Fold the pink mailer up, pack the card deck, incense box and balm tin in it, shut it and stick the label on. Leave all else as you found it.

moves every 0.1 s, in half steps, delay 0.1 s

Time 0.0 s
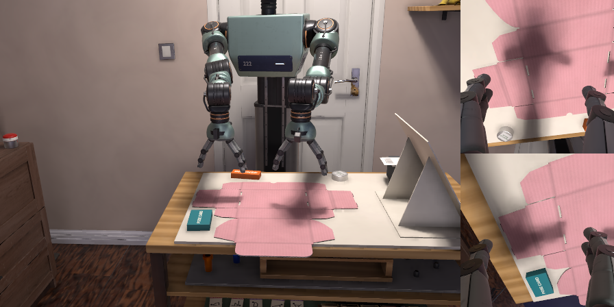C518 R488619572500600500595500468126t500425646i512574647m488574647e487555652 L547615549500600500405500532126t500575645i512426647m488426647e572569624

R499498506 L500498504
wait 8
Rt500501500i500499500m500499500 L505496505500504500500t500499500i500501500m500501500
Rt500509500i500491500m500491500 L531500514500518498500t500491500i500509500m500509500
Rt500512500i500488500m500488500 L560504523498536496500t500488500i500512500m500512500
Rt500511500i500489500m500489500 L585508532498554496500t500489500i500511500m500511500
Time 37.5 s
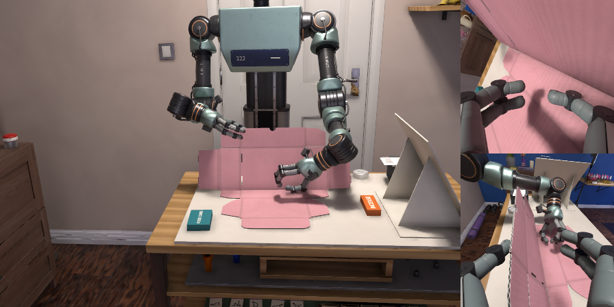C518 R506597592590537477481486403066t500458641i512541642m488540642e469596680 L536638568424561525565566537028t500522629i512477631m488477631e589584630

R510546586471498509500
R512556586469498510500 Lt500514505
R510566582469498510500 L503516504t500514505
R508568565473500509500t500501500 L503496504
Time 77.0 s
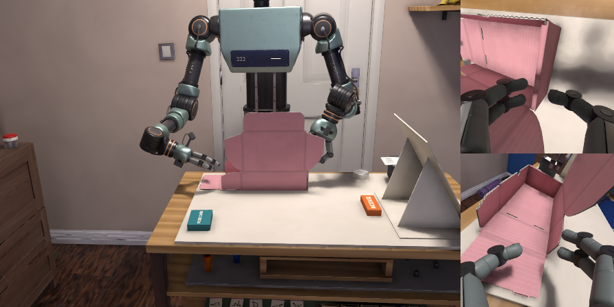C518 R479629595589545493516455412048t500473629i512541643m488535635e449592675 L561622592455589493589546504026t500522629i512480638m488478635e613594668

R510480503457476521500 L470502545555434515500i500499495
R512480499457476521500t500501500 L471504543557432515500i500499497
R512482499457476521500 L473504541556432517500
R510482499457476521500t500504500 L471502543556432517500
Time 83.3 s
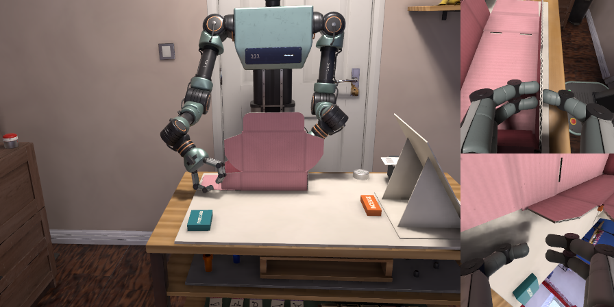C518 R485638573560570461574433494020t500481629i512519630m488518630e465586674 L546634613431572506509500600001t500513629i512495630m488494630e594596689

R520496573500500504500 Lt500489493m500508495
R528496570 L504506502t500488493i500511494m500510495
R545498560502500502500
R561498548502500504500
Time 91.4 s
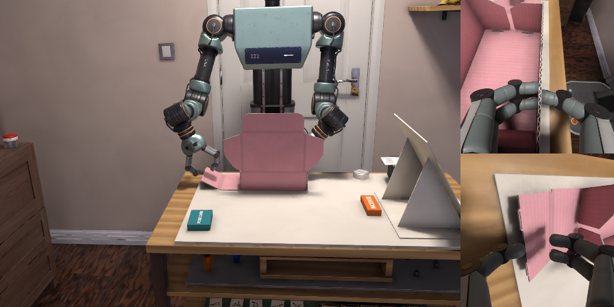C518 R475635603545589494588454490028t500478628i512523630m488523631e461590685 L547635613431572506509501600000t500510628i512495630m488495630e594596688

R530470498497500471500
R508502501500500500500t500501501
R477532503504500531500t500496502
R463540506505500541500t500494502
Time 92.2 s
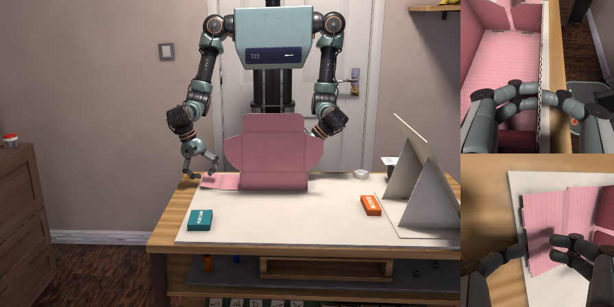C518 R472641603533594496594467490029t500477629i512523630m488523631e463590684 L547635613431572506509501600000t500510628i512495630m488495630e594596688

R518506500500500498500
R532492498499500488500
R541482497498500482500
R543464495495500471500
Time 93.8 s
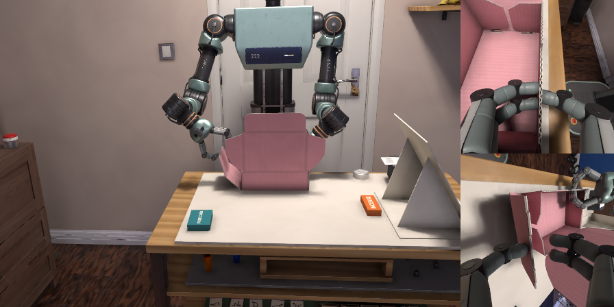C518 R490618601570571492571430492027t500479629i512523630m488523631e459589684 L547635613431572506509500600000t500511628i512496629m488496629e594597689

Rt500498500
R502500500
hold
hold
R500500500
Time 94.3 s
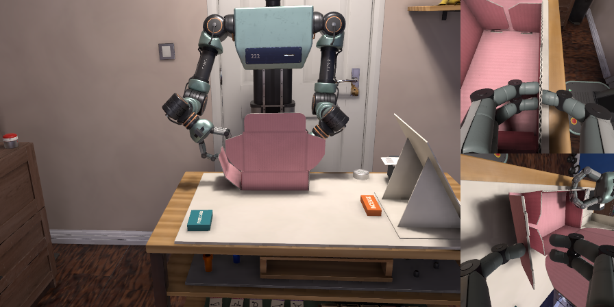C518 R490618601570571492571430492030t500476629i512523630m488523631e459589684 L547635613431572506509500600000t500511628i512496629m488496629e594597689

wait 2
R516486498499500492500
R533472496498500484500
R543464495496500479500
R545466495497500475500
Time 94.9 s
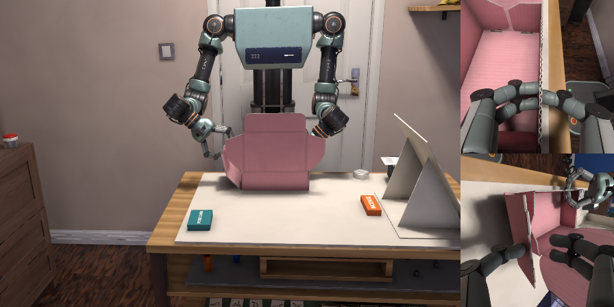C518 R494615601574567492567426492030t500476629i512523630m488523631e460589683 L547635613431572506509500600000t500511628i512496629m488496629e594597689

R547472498497500461500
R545482497494500449500
R534494498493500441500
R525506497493500439500
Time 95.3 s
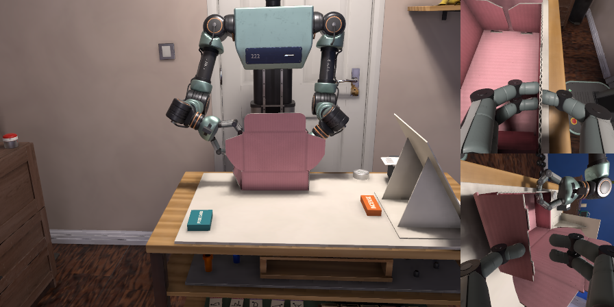C518 R504609600588546490545411495030t500476629i512523630m488523631e462590684 L547635613431572506509500600000t500511628i512496629m488496629e594597689

R508526499496502451500
R496544502496502469500t500499501
R492554503497500490500
R492556501502500504500
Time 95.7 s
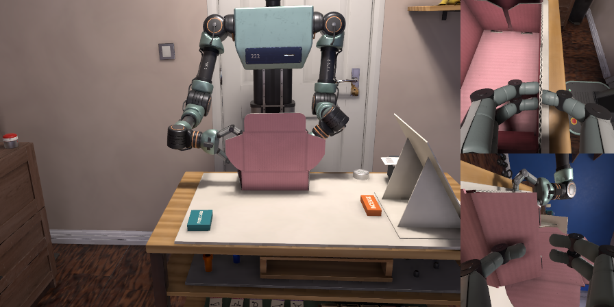C518 R506612599598515488514401498029t500477629i512523630m488523631e464590682 L547635613431572506509500600000t500511628i512496629m488496629e594597689

R500550502505500527500
R506540501504500547500
R512528499505500559500t500499501
R512520499507500563500
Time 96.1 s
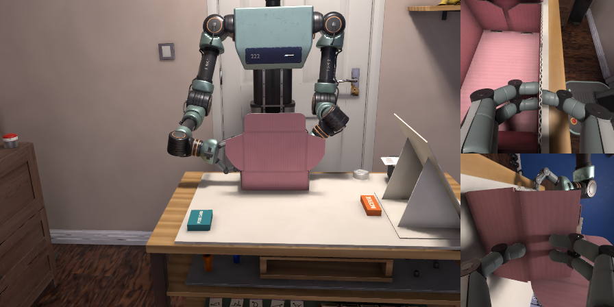C518 R506624599595528489528404497030t500476630i512523630m488523631e465590682 L547635613431572506509500600000t500511628i512496629m488496629e594597689

R512512499508500565500
R512512499508500567500i500500501m500499500
R510514499508500565500
R510518499508500565500t500500499i500499501m500498500
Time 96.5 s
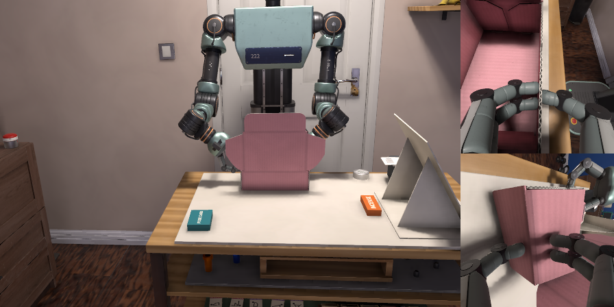C518 R507628599577563491563423493031t500475630i512524630m488524631e473592683 L547635613431572506509500600000t500511628i512496629m488496629e594596688

R508528499507500559500
R506538501506500547500
R504546502504500531500m500499500
R502550502504500519500
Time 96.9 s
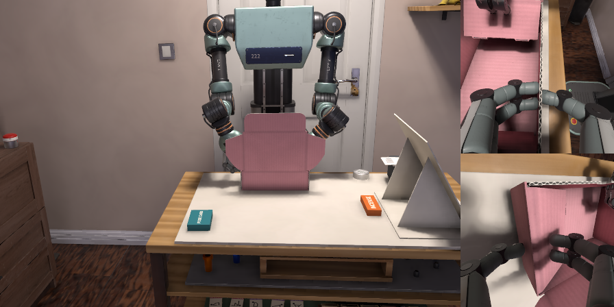C518 R508634599540592495591460490030t500475629i512523631m488523630e490591680 L547635613431572506509500600000t500511628i512496629m488496629e594596688

R498536502m500498500
R498516502
Ri500499500
hold
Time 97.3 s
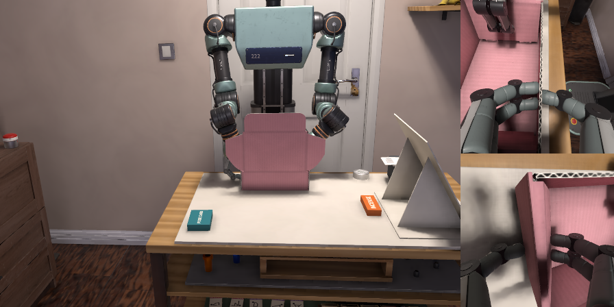C518 R509641599532595496594468489031t500475629i512523631m488523631e493591680 L547635613431572506509500600000t500511628i512496629m488496629e594596688

R498500502t500504500m500499500
R496500502500500502500t500505500m500499500
R496500502500500504500m500500501
R496500502t500499500m500499500
Rt500503498i500494498m500494498
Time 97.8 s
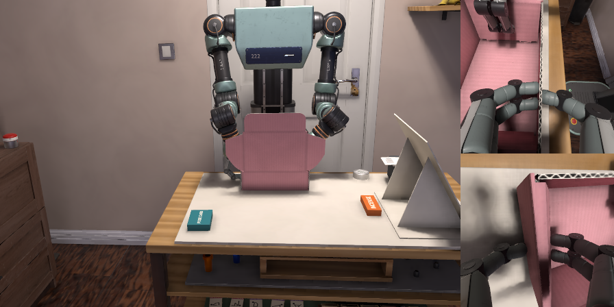C518 R508641599531595496594469489028t500479629i512524631m488524631e494591680 L547635613431572506509500600000t500511628i512496629m488496629e594597688

R494498501t500509495i500490496m500490496
Rt500513493i500486494m500487494
R492496501500500496500i500489495
R494494501499500492500t500512494i500489496m500489496
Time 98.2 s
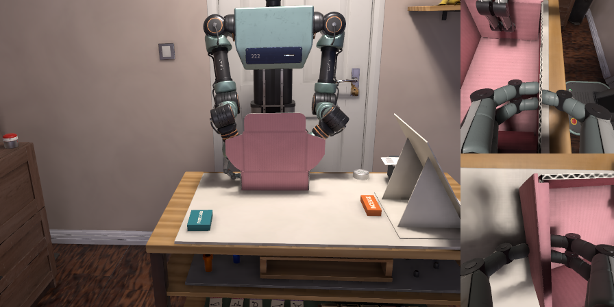C518 R508641599530595496595469489021t500481628i512520630m488520630e493591680 L547635613431572506509500600000t500511628i512496629m488496629e594597689

R492494499498500486500
R492494499496500481500t500512494i500488495
R492494499496500479500t500513493i500487494m500487494
R494492499498502482500i500486493
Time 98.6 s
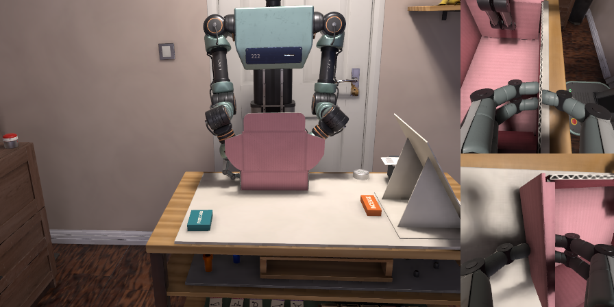C518 R507640599538592496592462490020t500483628i512519631m488520631e489592681 L547635613431572506509501600000t500511628i512496629m488496629e594596689

R496492500498502486500
hold
hold
R498494500500500498500
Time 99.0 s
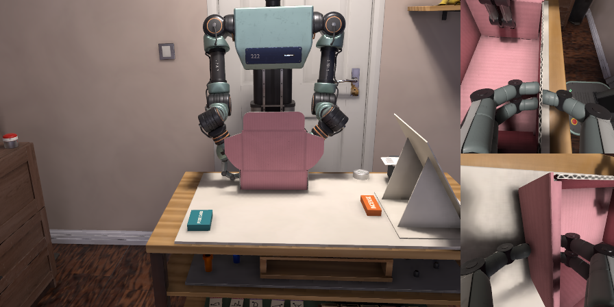C518 R506640599546589495588454490020t500483628i512520632m488521632e485592682 L547635613431572506509501600000t500511628i512496629m488495629e594596689

hold
Rt500511495i500485491m500485492
R498496498500500500500
R500496498501500510500
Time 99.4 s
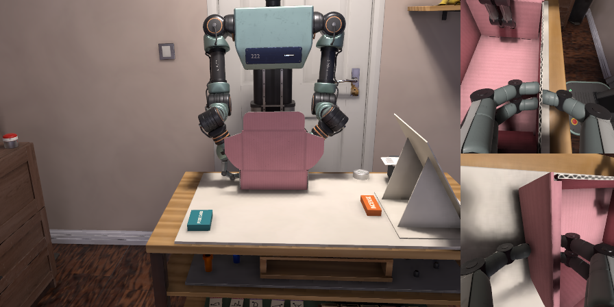C518 R506640599546589495588454490020t500483628i512520632m488521632e485592682 L547635613431572506509501600000t500511628i512496629m488495629e594596689

R500498498502502520500
R500498500501502524500
R500500500501500522500
R498498500500500504500
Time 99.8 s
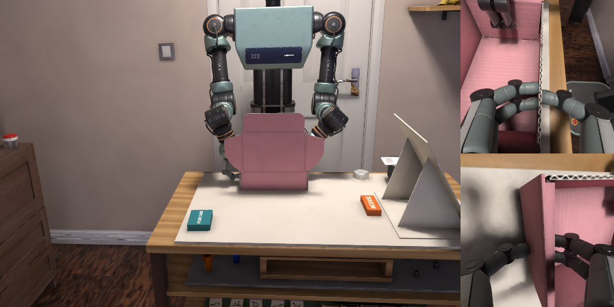C518 R506640599534594496593465489019t500483629i512518631m488519631e491592681 L547635613431572506509501600000t500511628i512496629m488495629e594596688

R496496500498500482500t500513493i500488494m500488494
R494494501496500467500
R494494501496500465500
R496494500497500475500
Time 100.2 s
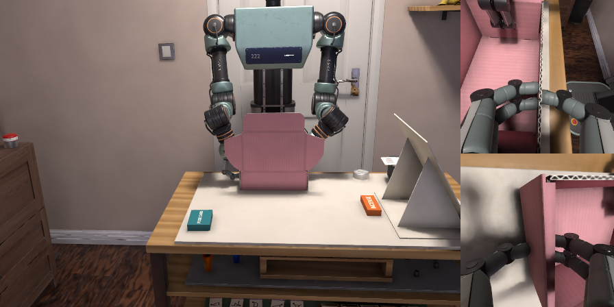C518 R506640599537593496592462490019t500483629i512518631m488519631e488592681 L547635613431572506509501600000t500511628i512496629m488495629e594596688

Rt500512494i500487492m500487492
hold
hold
R502496500501502510500
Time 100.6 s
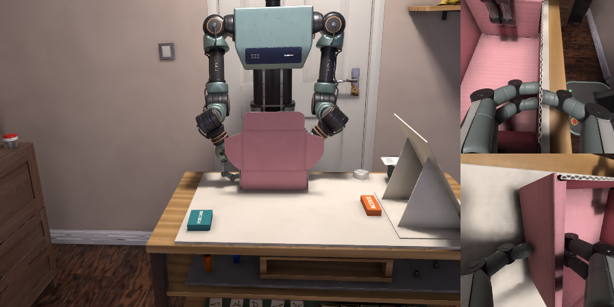C518 R506640599549587494587451491017t500484628i512518632m488519631e484592682 L547635613431572506509501600000t500511628i512496629m488495629e594596689

R502498500503502525500
R504500500504500533500
R504500500503500529500t500513493i500487493m500487493
R502498502502500504500
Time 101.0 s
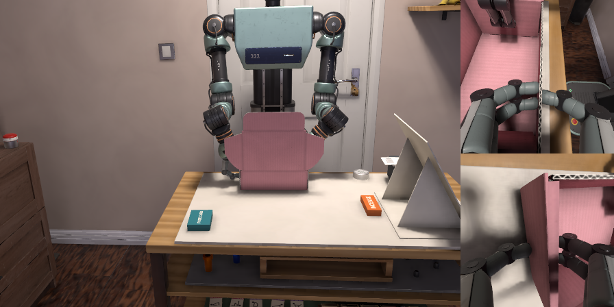C518 R506640599535594496593465490015t500484629i512516630m488516629e490592681 L547635613431572506509501600000t500511628i512496629m488495629e594596689

R498496502498500480500t500514492i500489495m500489495
R496496502498500468500
R498494502496502467500
R500494502497502477500
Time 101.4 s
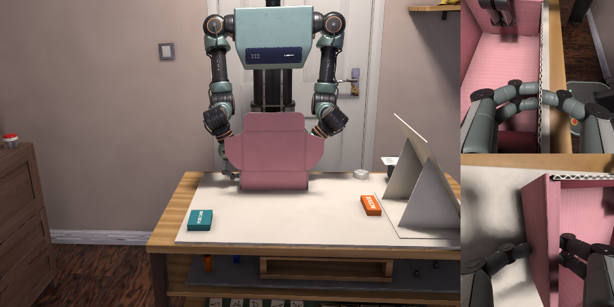C518 R506640599541591496591459490013t500485629i512515630m488515630e487592681 L547635613431572506509501600000t500511628i512496629m488495629e594596688

hold
hold
hold
R504500500503500512500
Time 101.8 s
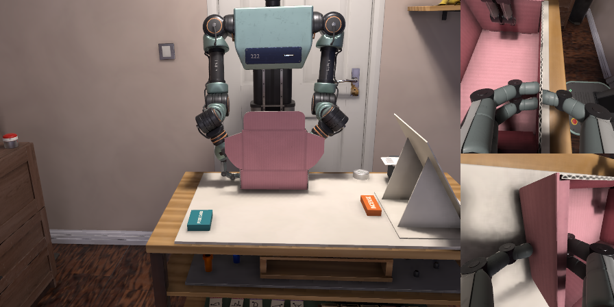C518 R506640599549587494586451490011t500486628i512514630m488514630e483592682 L547635613431572506509501600000t500511628i512496629m488495629e594596689

R504506500503500527500
R504508500504500535500
R504508502504502533500
R504506502503502523500
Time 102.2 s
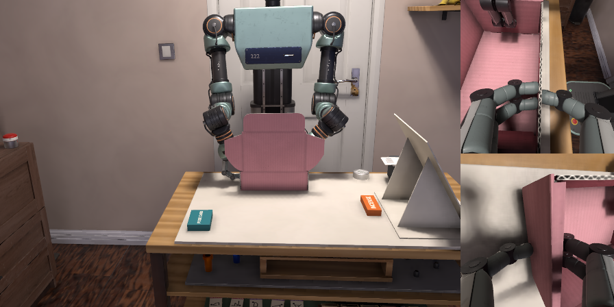C518 R506641599535594496593465490009t500486628i512513628m488513628e490592681 L547635613431572506509501600000t500510628i512495629m488495629e594596688

R502506502i500493498m500493498
hold
hold
R506502503500500498500t500506497i500496499m500496499
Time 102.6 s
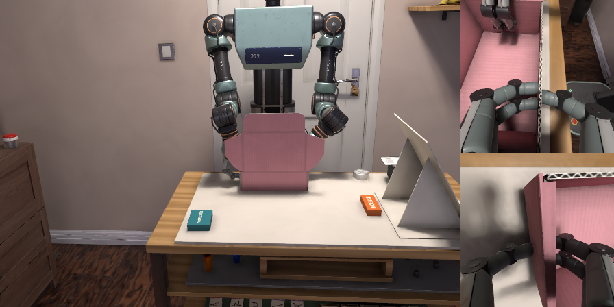C518 R506641599525597497596474489008t500487628i512512628m488512628e495591680 L547635613431572506509501600000t500510628i512495629m488495629e594596688

R508500501500500496500t500499500i500499499m500499499
R512496501501500494500t500498500i500501499m500501499
R512494501499500494500t500497500i500503499m500503499
R500482502489504495500t500497500i500505500m500505500
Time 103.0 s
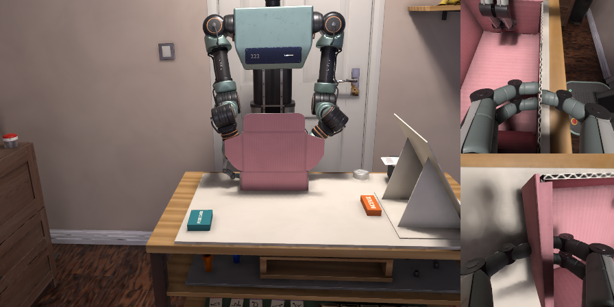C518 R507641599528596497595472489012t500483629i512512628m488512627e494591680 L547635613431572506509501600000t500510628i512495629m488495629e594596688

R487470505481506494500t500496500i500506501m500506501
R485454506487504492500t500496500i500506502m500505502
R488446503497500492500i500505502m500504502
R484452500501500492500i500503502m500503502
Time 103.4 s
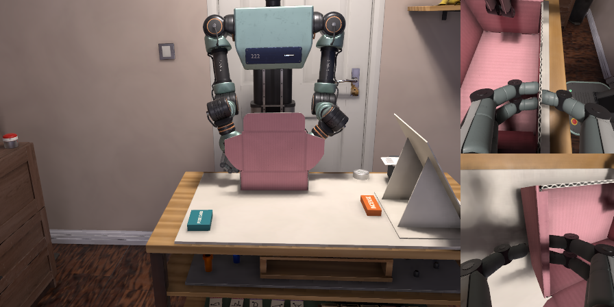C518 R505633599532594487594466489022t500479629i512518629m488518628e492593685 L547635613431572506509501600000t500510628i512495629m488495629e594596688

R480472502503500494500
R483496504502500496500i500501501m500501501
R492512503
R498522502
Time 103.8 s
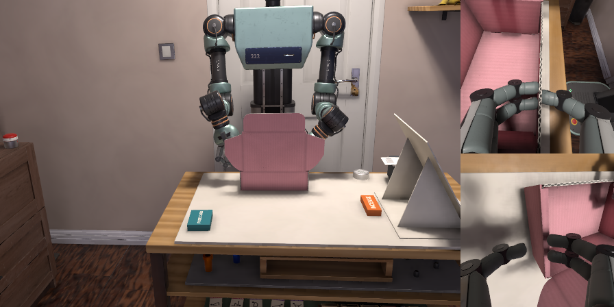C518 R502629599536593488592463489025t500478629i512520630m488521630e487593683 L547635613431572506509501600000t500510628i512495629m488495629e594596688

R500528502
R500536504i500500503
R498542504m500501502
Ri500500506 Lt500488493i500512493m500511494
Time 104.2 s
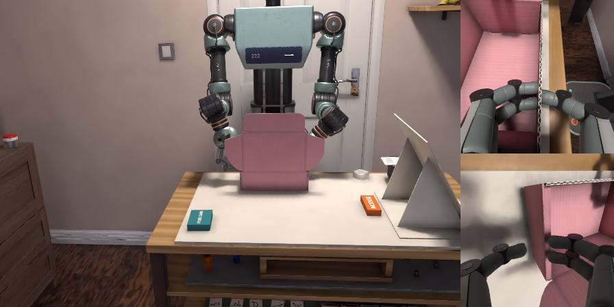C518 R502630599537592488592461490026t500478629i512521626m488521628e486593683 L547635613431572505509501600000t500510628i512495630m488495629e594596688

Rm500501505
R498538504503500504500i500499508
Ri500499509m500501506
hold
Ri500500510m500501507
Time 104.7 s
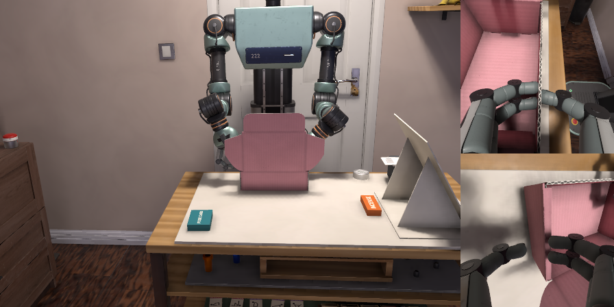C518 R502630599538592487591461490026t500478629i512521626m488521628e486593683 L547635613431572505509501600000t500510628i512495630m488495629e594596688

R498538504i500501511
R498522504i500501511m500502507
R498506504i500501511
R504496502506500503500i500502509
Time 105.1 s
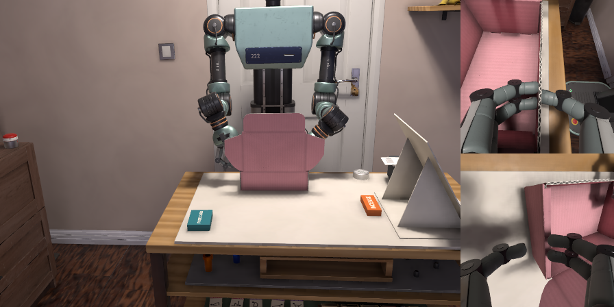C518 R502629599538592488592461490026t500478629i512521631m488520632e485593683 L547635613431572506509501600000t500510628i512495630m488495629e594596688

R512488501508498503500m500502502
R524492499505498505500m500500498
R532498498501498506500i500504501m500499496
R526510499i500500495
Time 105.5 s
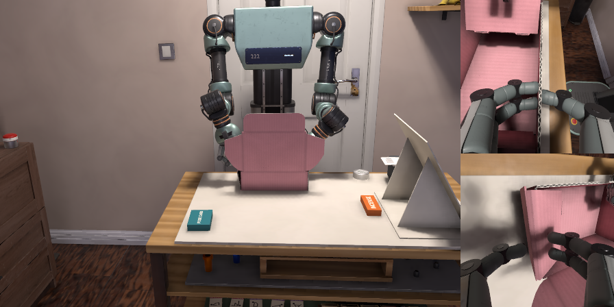C518 R504627599536593492592463489027t500478629i512522638m488522634e488592681 L547635613431572506509501600000t500510628i512495630m488495629e594597688

R516524500500500504500t500500501i500499494
R510544501i500499494m500500499
R506558501502500502500
R506566503506498501500t500493508
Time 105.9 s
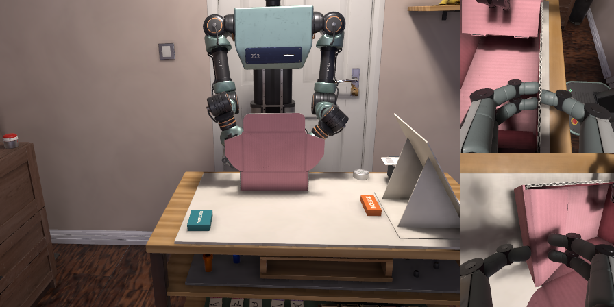C518 R507631599533594491593466489019t500485620i512521632m488521631e493591681 L547635613431572505509501600000t500510628i512495630m488495629e594596688

R510568501510498501500t500490513
R514562502t500488513i500498499m500498499
R506522499t500500499m500497499
Ri500496499m500498500
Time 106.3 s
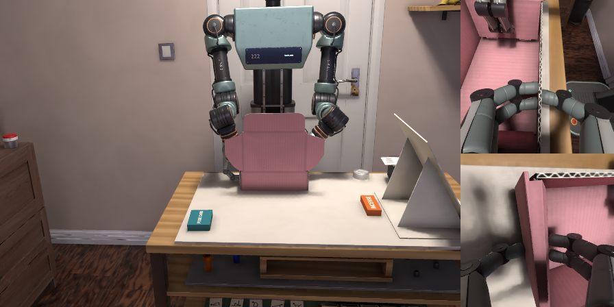C518 R508641599533594496594467489028t500476630i512521630m488521631e493591680 L547635613431572506509500600000t500510628i512495630m488495629e594597688

Rt500504498i500497500m500498501
Rt500503500
Rt500502500i500499501
Ri500500501
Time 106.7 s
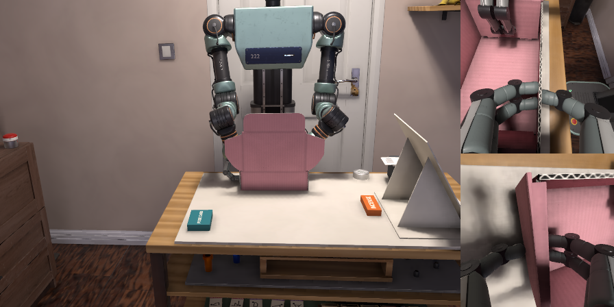C518 R508642599533594496594467489025t500477628i512519630m488520631e493591681 L547635613431572506509500600000t500510628i512495630m488495629e594597688

R500500502t500507497i500497500m500498500
R498500502t500510495i500495499m500497499
Rt500511494i500494498m500496499
R498498502t500511494m500496499
